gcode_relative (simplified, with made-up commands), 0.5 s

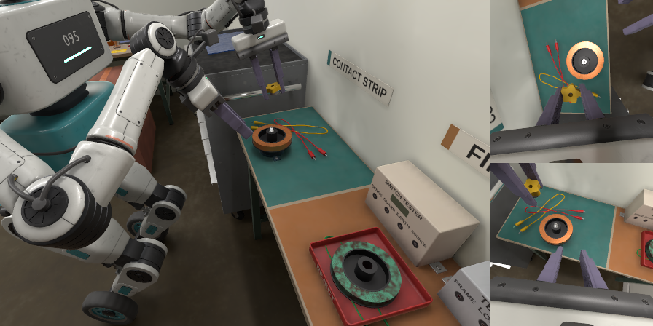R 503 -28 845, 51 26 -82, 45 -89 -1, 39. L 575 131 863, 24 2 -97, -92 -32 -23, 37. Base. Camera 583 -552 1176, -12 76 -64, 99 9 -7

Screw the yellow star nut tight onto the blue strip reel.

T1 G91 G1 X-59.6 Y-85.9 Z10.6 A-1.2 B2.0 C-3.4 S39.2
T2 G91 G1 X-5.4 Y-54.5 Z-50.1 A-0.8 B12.7 C5.9 S0.0
